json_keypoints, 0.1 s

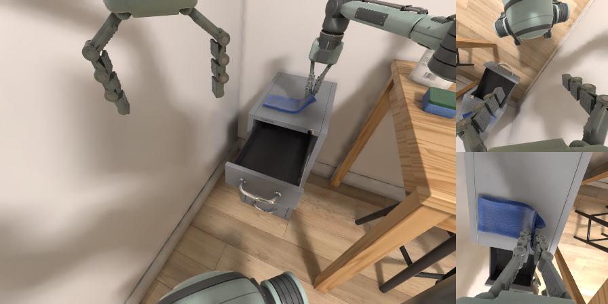R 663 -518 699, 3 2 -100, -72 -69 -4, 6. L 406 -39 900, 0 0 -100, 0 100 0, 116. Camera 145 -27 1051, 67 -23 -71, -33 -94 0
{"right": {"points": [659.0, -520.8, 819.3, 672.2, -508.9, 699.9, 653.5, -527.0, 698.9]}, "left": {"points": [405.8, -38.8, 1020.2, 405.8, 29.2, 900.2, 406.1, -106.8, 900.2]}}

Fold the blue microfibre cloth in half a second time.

{"right": {"points": [670.3, -509.9, 831.4, 679.4, -502.6, 711.5, 664.8, -516.7, 711.3]}, "left": {"points": [406.0, -38.8, 1020.0, 406.0, 29.2, 900.0, 406.3, -106.8, 900.1]}}
